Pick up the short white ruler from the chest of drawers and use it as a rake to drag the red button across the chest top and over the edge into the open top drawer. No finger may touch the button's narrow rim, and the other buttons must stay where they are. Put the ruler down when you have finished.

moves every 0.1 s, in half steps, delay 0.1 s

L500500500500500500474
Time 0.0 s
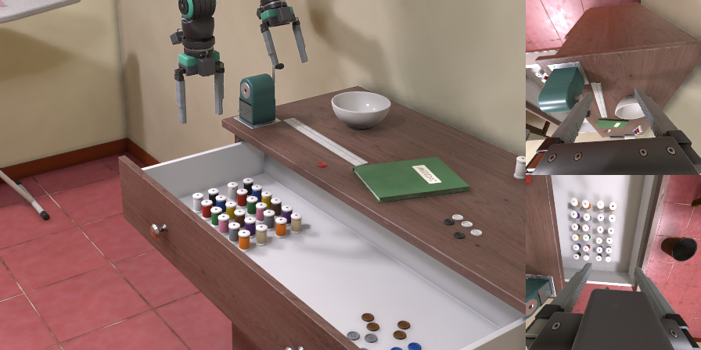C526 R464660648500600500417500444080e439554682 L517659738527588460583500556080e468585810

L500500500501502498500
L502500500503506495500
L506502501506516490500
L513502501510526483500
L518502500514538474500
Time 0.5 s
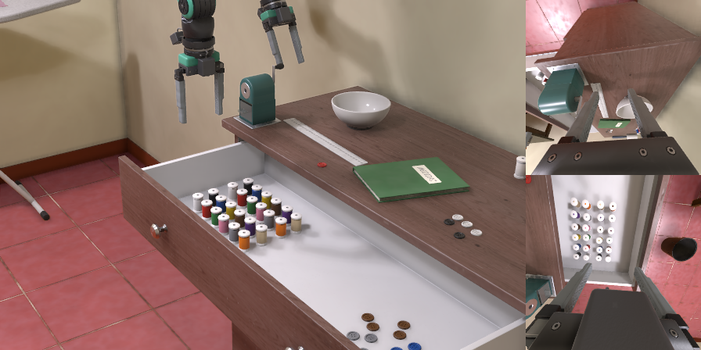C526 R464660648500600500417500444080e439554682 L518659738528587460586495551054e468585810

L522502499519548467500
L526500496523558459500
L528500495526562456500
L527500493528564456500
L525500494530566456500
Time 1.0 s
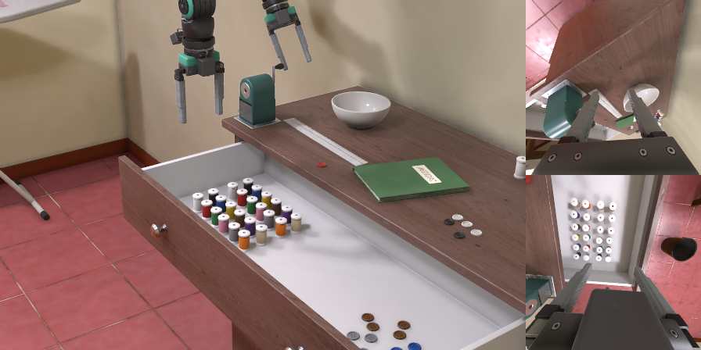C526 R464660648500600500417500444080e439554682 L523659737536585462593466513054e470585809

L523498494530566456500
L523496492530566456500
L522496490532566455500
L522496488532564455500
L519496487534564455500
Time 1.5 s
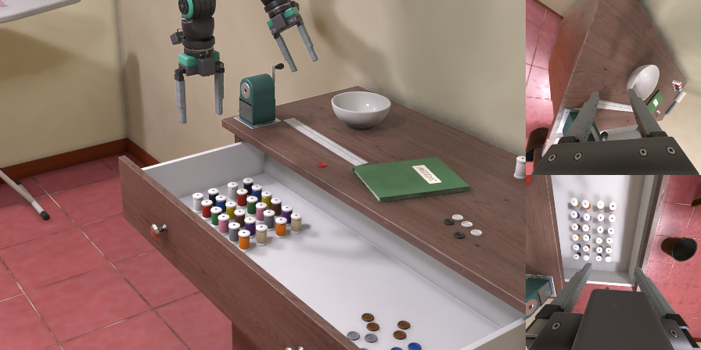C526 R464660648500600500417500444080e439554682 L527659736544581461574443464054e471586809

L518496487535564457500
L518496487535564457500
L518494487535564457500
L515494486537562456500
L515492486537562456500
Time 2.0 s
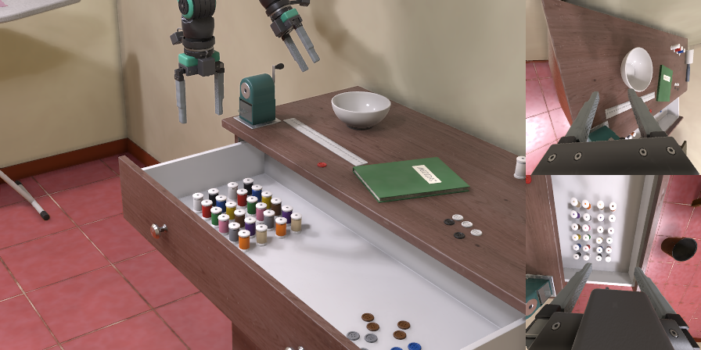C526 R464660648500600500417500444080e439554682 L531658733551576459530440426054e473586808

L513492485538562454500
L513492485538562454500
L510492483538560454500
L512492483539560456500
L510492483539558456500
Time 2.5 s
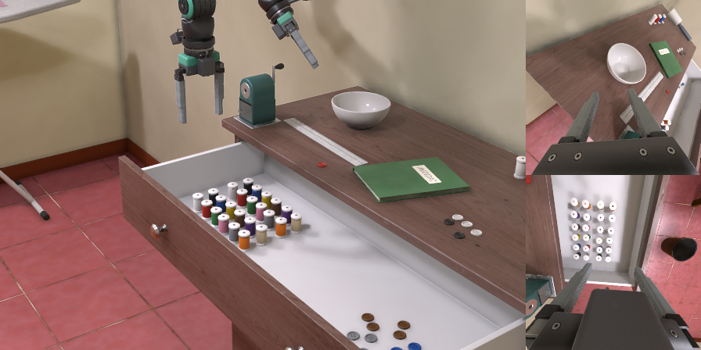C526 R464660648500600500417500444080e439554682 L533656730556570456479461410054e474586807

L510492483541556455500
L509492485537550458500
L509492485532544463500
L506494490524534472500
L504496493518524479500
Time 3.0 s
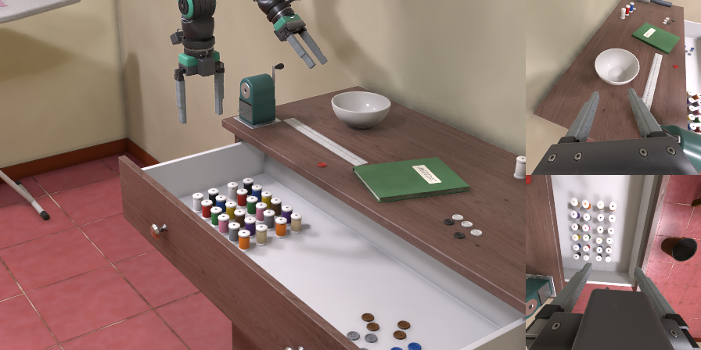C526 R464660648500600500417500444080e439554682 L535655727559566453443493418054e475587806

L501498496509514487500
hold
hold
hold
hold
B504501495
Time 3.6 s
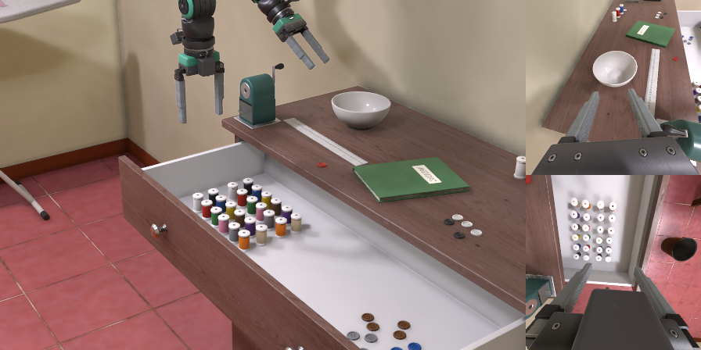C526 R464660648500600500417500444080e439554682 L535655727560564452437500422054e475587806

B515504482
B531507465
B546509448
B556510437
L501500498 B561511430
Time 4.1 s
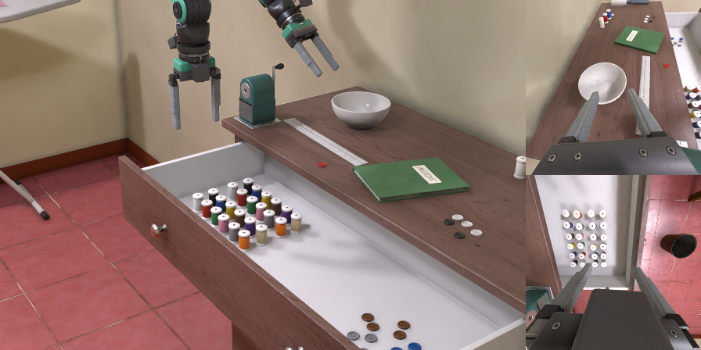C526 R461660634500600500411500455080e440554671 L541655703553564445428500431054e492587789

B562512430
B557511435
B547509447
B533506462
B517504480
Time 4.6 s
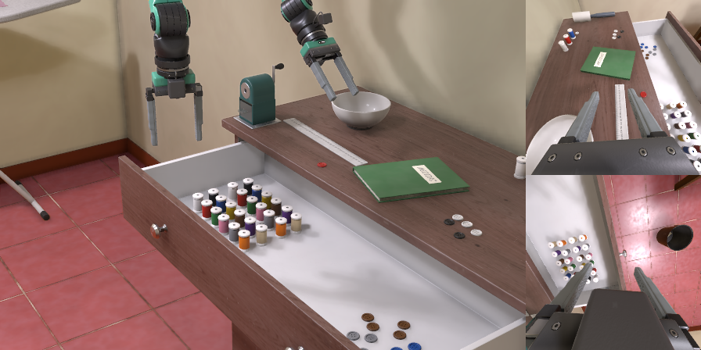C526 R453660613500600500403500474080e440554653 L545654664541564435415500447054e515587758

hold
hold
hold
hold
hold
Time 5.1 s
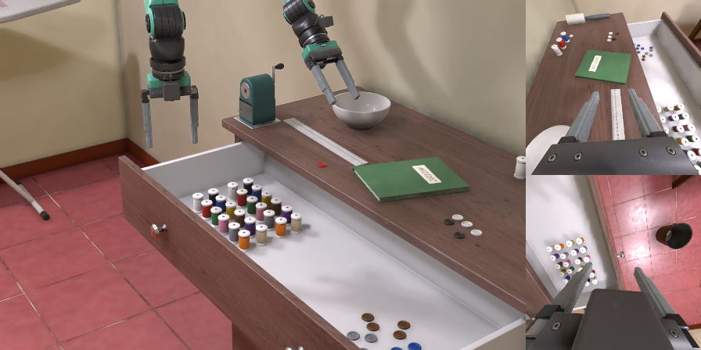C526 R452660613500600500403500475080e440554653 L545655663540564435415500448054e516587757

hold
R500506500e500506500 L500506500e500506500
R500522500e500522500 L500522500e500522500
R500540500e499542502 L500540500e500540500
R500556500e498564507 L500556500e500552498
R500560500e498566507 L500558500e500558500
R500552500e501550496 L500552500e500554502
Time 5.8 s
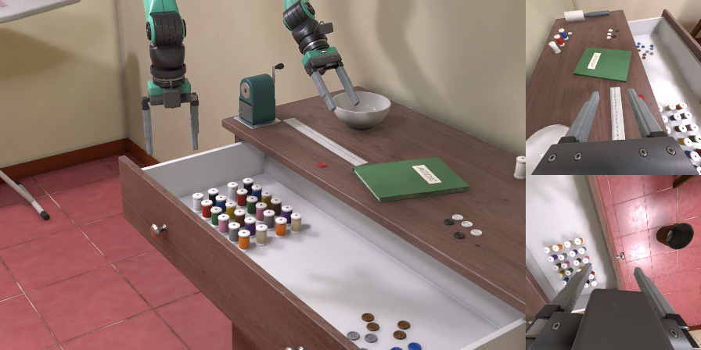C526 R452666613500600500403500475080e439562654 L545661662540564435415500448054e516594757

R500536500e502528493 L500534500e500540502
hold
R500506500
hold
hold
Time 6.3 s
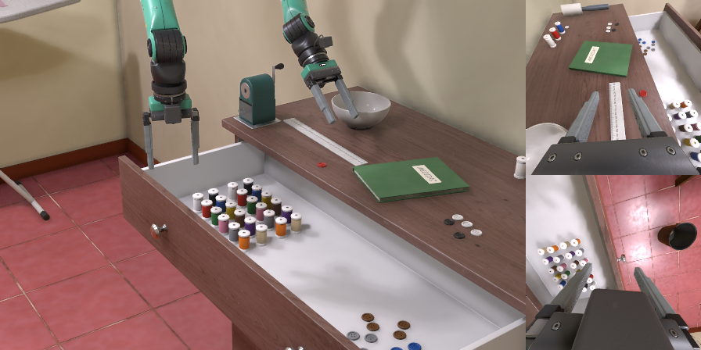C526 R452672613500600500403500475080e440566653 L545666662540564435415500448054e516599757

R500500500 L500508500500500500496
L499518502
L499536504
L499552506
L499568506
L499578506500502500500
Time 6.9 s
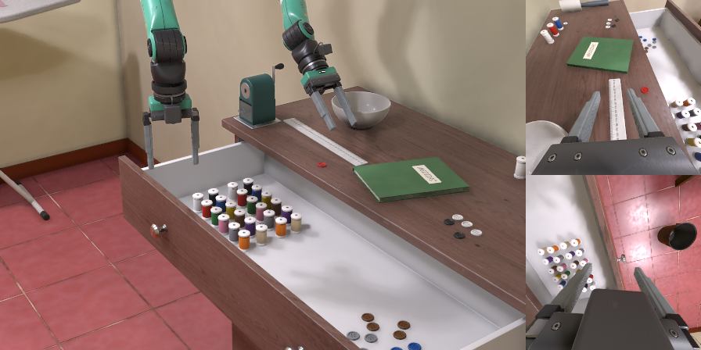C526 R452672613500600500403500475080e440566653 L545673663540564435415500448050e516599754

L500572500
L503560495
L502544493
L503530495
L500518498
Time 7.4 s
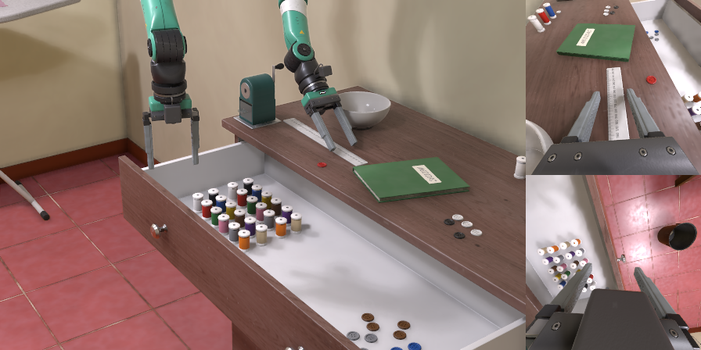C526 R452672613500600500403500475080e440566653 L546685663540564434414500448050e516601745

hold
hold
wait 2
L500506500
L500508500
L500510500
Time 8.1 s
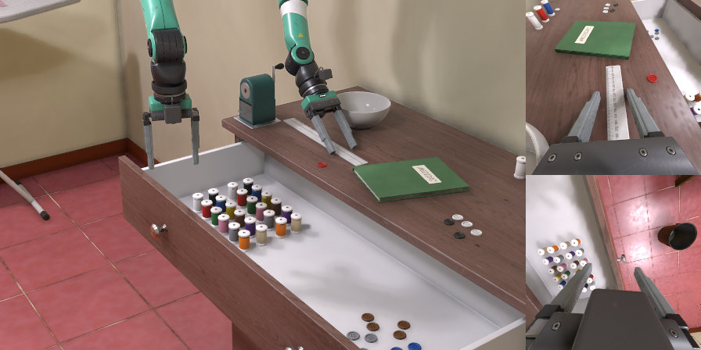C526 R452672613500600500403500475080e440566653 L546686663539564434414500448050e516601744

hold
hold
hold
hold
L500508500
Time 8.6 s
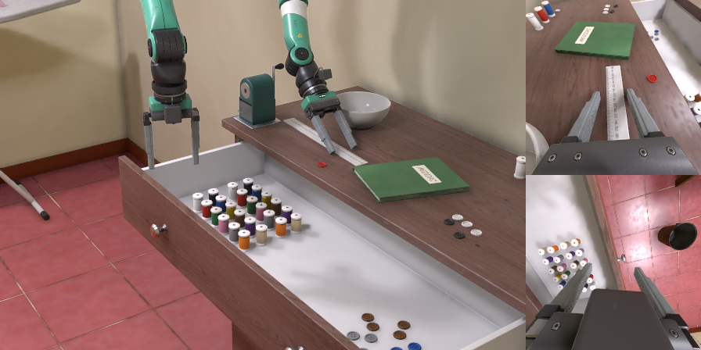C526 R452672613500600500403500475080e440566653 L546686663540563434414500449050e516601744

L500506500502500501460
L500504500502500501460
L500504500502500501460
L500504500502500500460
L502504500502500500490
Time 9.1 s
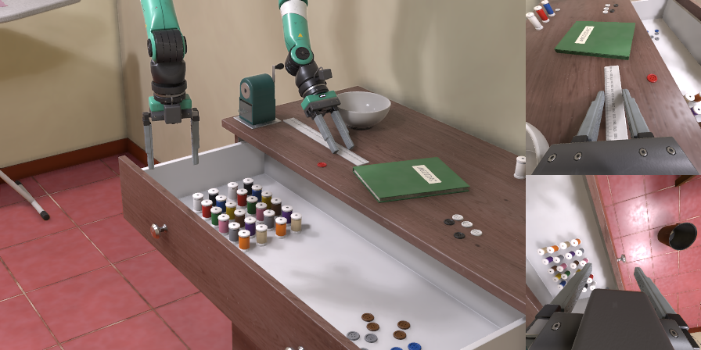C526 R452672613500600500403500475080e440566653 L546686663539564434414500448033e516601744

L502504500502500500490
L502504500502500500490
L502498500
L502490500
L504472499
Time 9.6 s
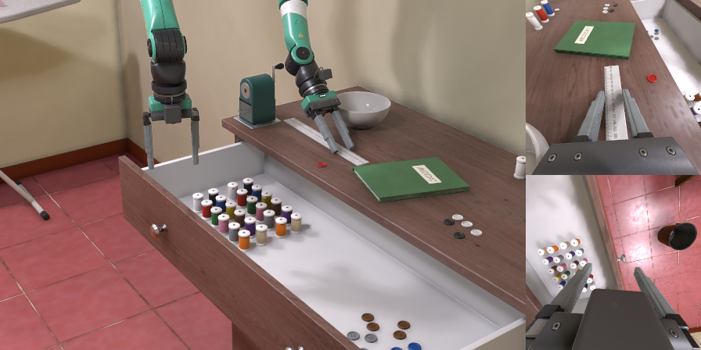C526 R452672613500600500403500475080e440566653 L546685662540564434414500449033e516601744

L503454495
L509436485
L515426476
L517426469
L516436471
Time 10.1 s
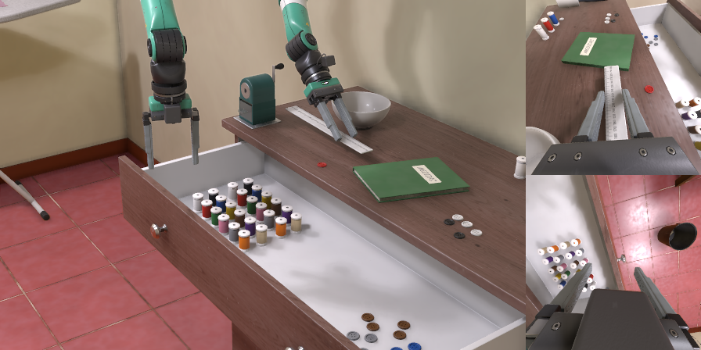C526 R452672613500600500403500475080e440566653 L548674660540564435414500448033e515600750

L513452476
L508468484
L506482490
hold
hold
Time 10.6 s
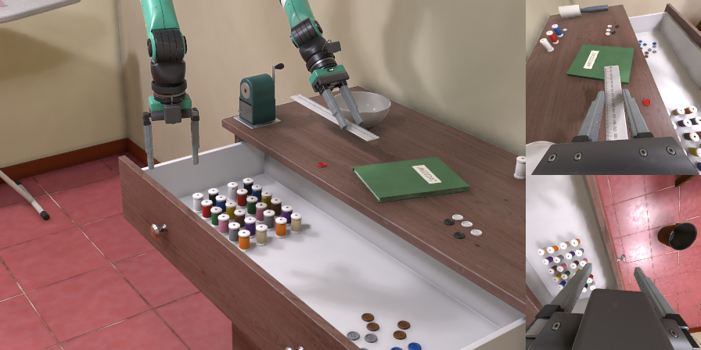C526 R452672613500600500403500475080e440566653 L550667656540564434414500448033e515600751

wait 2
B501498501
B504492504
L498500499500500502500 B508484507
L498500499 B513475511
B518466515
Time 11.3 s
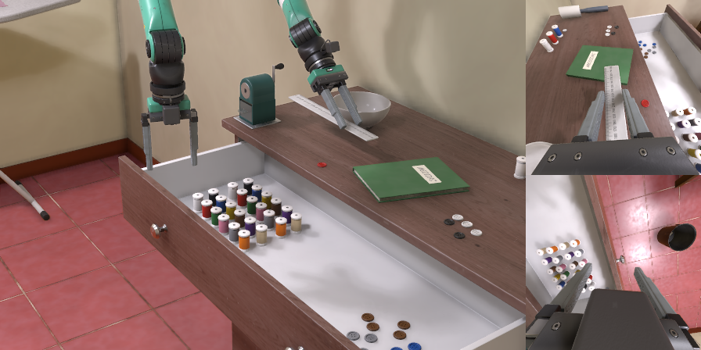C526 R450672610500600500403500474080e436566648 L547667654540564435415500447033e510600747

B523458519
B527451522
B530446525
B533442527
B535438529
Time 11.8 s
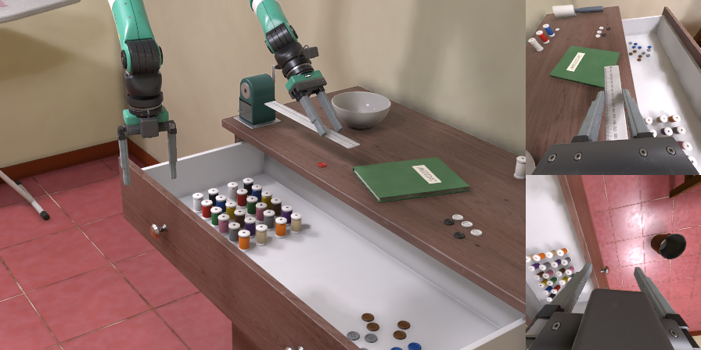C526 R440672590500600500406500467080e423566626 L533667642545564438419500441033e488600731

B536436530
B537435530
B537435530
B536437529
B534439528
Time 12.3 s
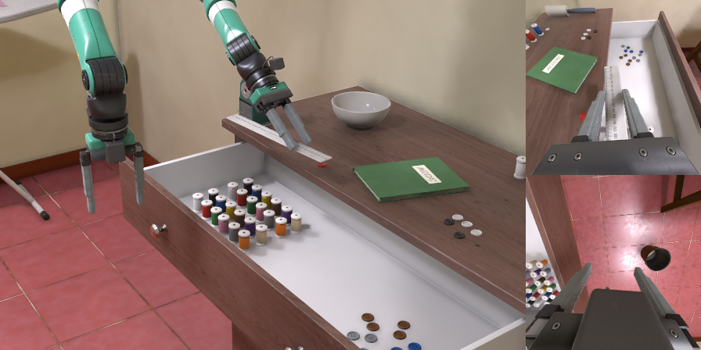C526 R428672562500600500410500457080e407566596 L516667623551564443426500433033e461600707

B532443526
B529448524
B525455521
B521462518
B517469514
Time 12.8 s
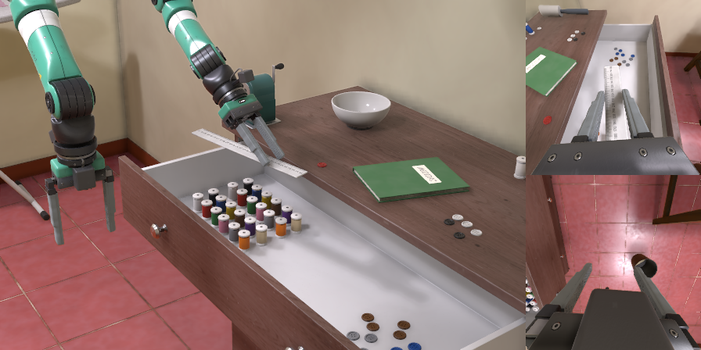C526 R421672538500600500413500450080e397566571 L503667606556564448432500427033e442600686

B512477511
B507486506
hold
hold
hold
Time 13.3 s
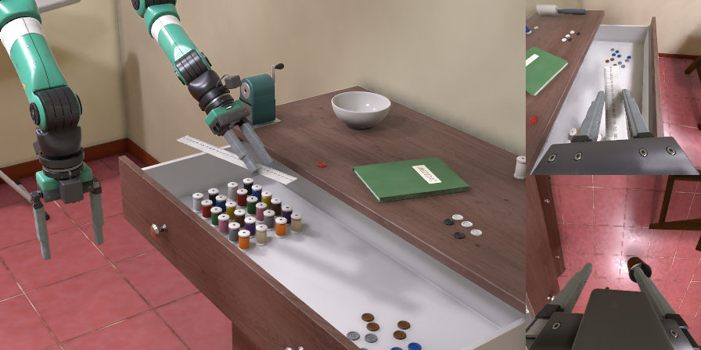C526 R419672530500600500415500448080e395566565 L499667600557564449433500425033e438600680

hold
hold
L506502507500498500500
L513502518502494501500
L524506537503486503500
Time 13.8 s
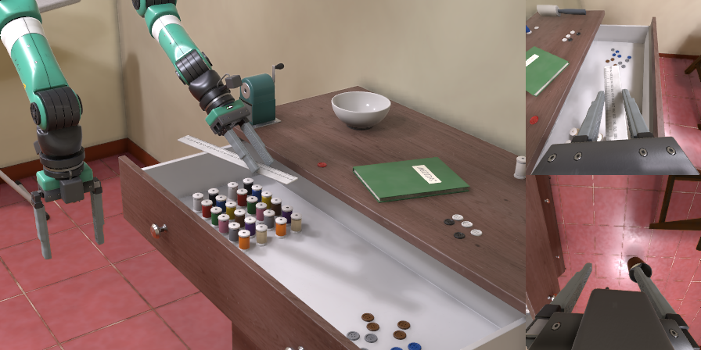C526 R419672530500600500415500448080e395566565 L500667601557565450434500425033e438600681

L535508557505478505500
L545514584506470507500
L551516607508462508500
L551518623509456510500
L548516630507454511500
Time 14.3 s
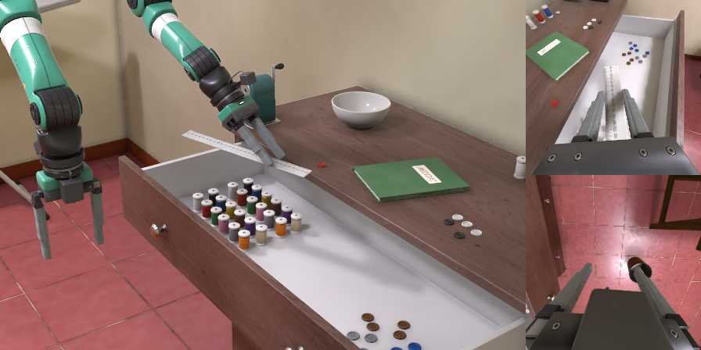C526 R419672530500600500415500448080e395566565 L508670617562569464450500413033e434599681

L540514620505456511500
L534508605504462509500
L525504576503470505500
L517502552503480503500
L509500529
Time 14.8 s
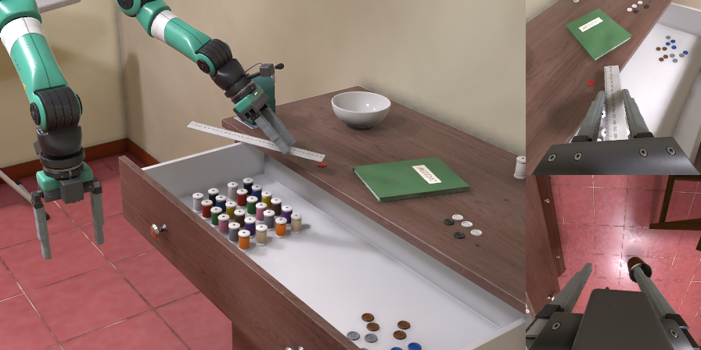C526 R419672530500600500415500448080e395566565 L514672637565574481473500404033e429599680

L505500513
L503500505500498500500
hold
L500500500
hold
hold
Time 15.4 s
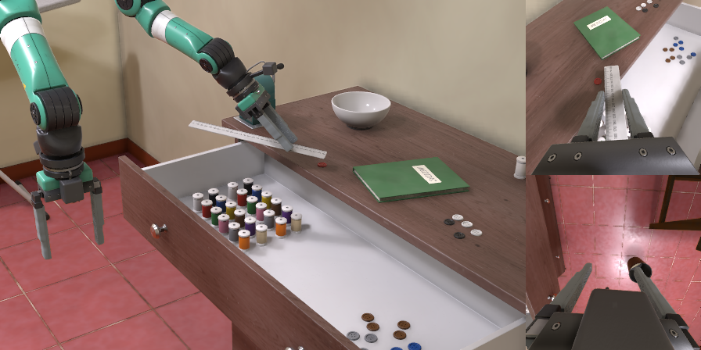C526 R419672530500600500415500448080e395566565 L515672638565574483475500403033e429599679

L502500501500498502500
L507502504501494506500
L517508510500488510500
L525512519502482516500
L533516525503476520500
L536518528504472524500
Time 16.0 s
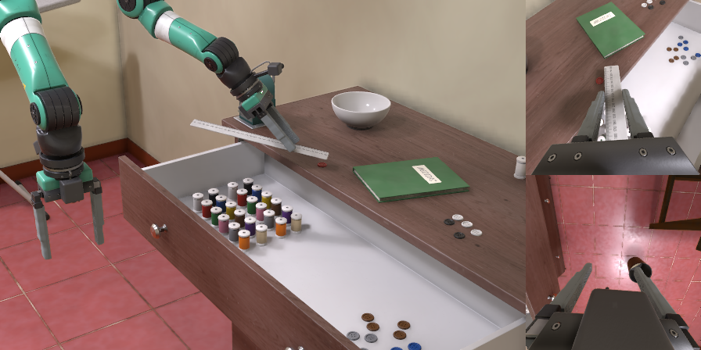C526 R419672530500600500415500448080e395566565 L517673640562578487481499402033e433600676

L534522529503472522500
L528526524503476520500
L513532518501484514500
L496532509502490508500
L474524504
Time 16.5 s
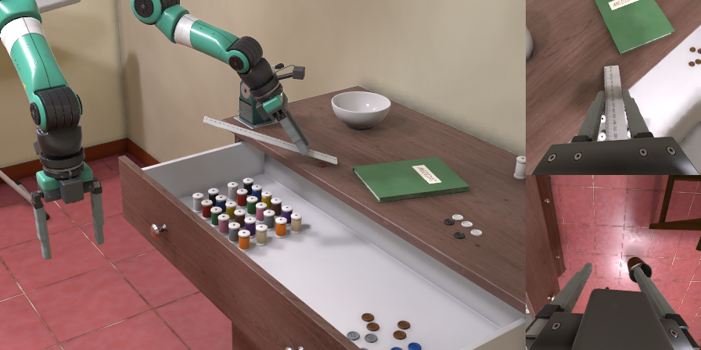C526 R419672530500600500415500448080e395566565 L523678645552585498497499400033e441601671

L459514502
L449506500
L445502501
L440500500
L438500501
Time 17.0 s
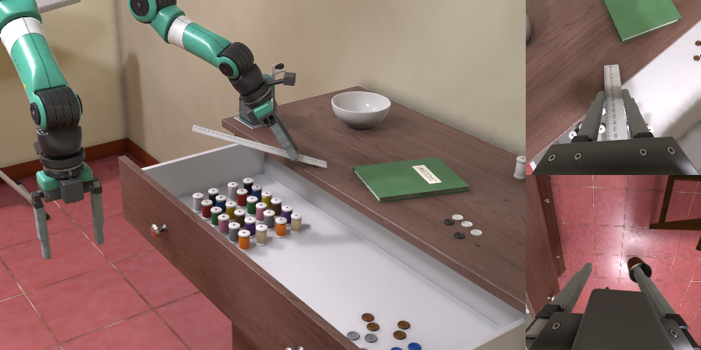C526 R419672530500600500415500448080e395566565 L515680645552585499499500400033e435600675

L436500501
L436502501
L445502501
L457502500
L475500500
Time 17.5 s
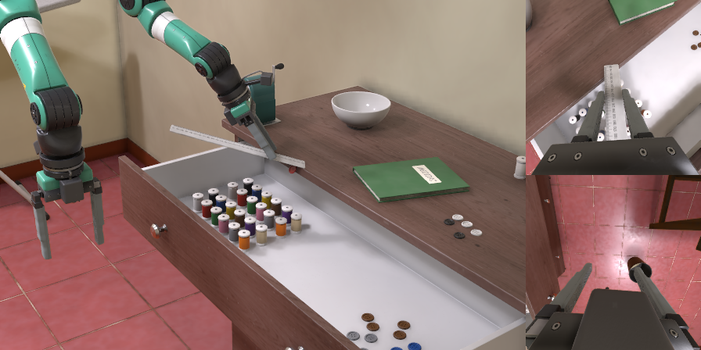C526 R419672530500600500415500448080e395566565 L503680646552585499499500400033e430599682

hold
hold
hold
hold
hold
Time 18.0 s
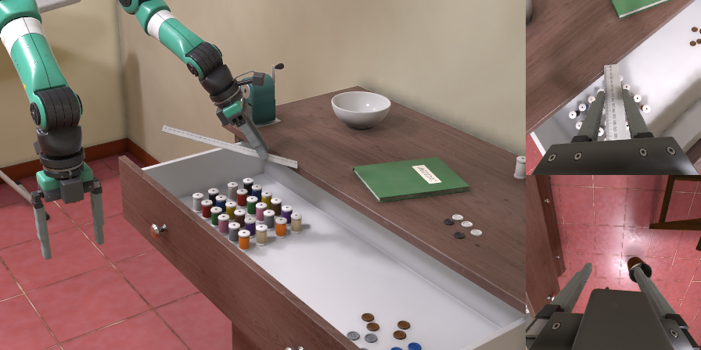C526 R419672530500600500415500448080e395566565 L500680645552586499498500400033e430599683

L500498502
L507494502
L516488506500500498500
L534480514499498496500
L555472522501496494500
L583474535500494492500
